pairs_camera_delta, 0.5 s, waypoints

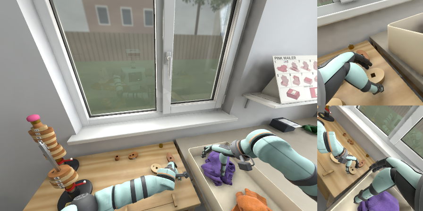R 221 240 435, -18 92 34, -46 -38 80, 77, tips 12 -5 105, 18 84 105, 4 84 105. L 107 380 599, 51 72 47, 22 42 -88, 56, tips 13 -5 105, 17 -73 105, 3 -74 105. Base. Head 3 18. Camera 629, -1 -90 -43

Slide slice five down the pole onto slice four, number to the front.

R: position x=+0 y=+0 z=+0 rotation rx=+0.0 ry=+0.0 rz=-0.1 thumb thumb_x=+0 thumb_y=+0 thumb_z=+0 index index_x=+0 index_y=+1 index_z=+0 middle middle_x=+0 middle_y=+0 middle_z=+0 | L: position x=-1 y=+7 z=+3 rotation rx=+0.0 ry=-0.1 rz=+0.0 grip=-14 thumb thumb_x=+0 thumb_y=-8 thumb_z=+0 index index_x=+0 index_y=+8 index_z=+0 middle middle_x=+0 middle_y=+8 middle_z=+0 | base forward=+0 left=+0 turn_left=+0.0 | head pan=+0.0 tilt=-0.1
